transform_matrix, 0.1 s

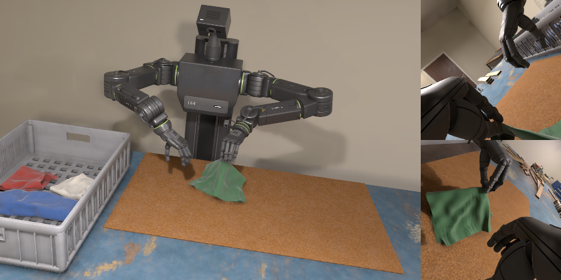R 578 -38 123, 0 0 -100, 9 100 0, 50, tips 13 9 105, 17 71 105, 3 72 105, -10 72 102, -23 72 92. L 519 120 123, 43 -16 -89, -83 31 -45, 0, tips 11 -32 105, 19 -41 105, 2 -39 106, -11 -39 102, -23 -40 92. Base. Camera 1873 167 807, -91 -7 -41, -12 99 10
right matrix: -0.996 0.091 -0.001 0.578 0.091 0.996 0.001 -0.038 0.002 0.000 -1.000 0.123; gripper: 0.050; thumb: 0.013 0.009 0.105; index: 0.017 0.071 0.105; middle: 0.003 0.072 0.105; ring: -0.010 0.072 0.102; little: -0.023 0.072 0.092
left matrix: -0.350 -0.834 0.426 0.519 -0.937 0.314 -0.156 0.120 -0.004 -0.454 -0.891 0.123; gripper: 0.000; thumb: 0.011 -0.032 0.105; index: 0.019 -0.041 0.105; middle: 0.002 -0.039 0.106; ring: -0.011 -0.039 0.102; little: -0.023 -0.040 0.092
base: 0.000 0.000 0.000

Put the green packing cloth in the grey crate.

right matrix: -0.992 0.126 -0.015 0.580 0.126 0.992 0.001 -0.014 0.015 -0.001 -1.000 0.121; gripper: 0.046; thumb: 0.013 0.011 0.105; index: 0.017 0.070 0.105; middle: 0.003 0.071 0.105; ring: -0.010 0.071 0.102
left matrix: -0.351 -0.834 0.426 0.519 -0.936 0.314 -0.156 0.120 -0.003 -0.454 -0.891 0.123; thumb: 0.014 -0.053 0.097; index: 0.016 -0.030 0.100; middle: 0.004 -0.033 0.103
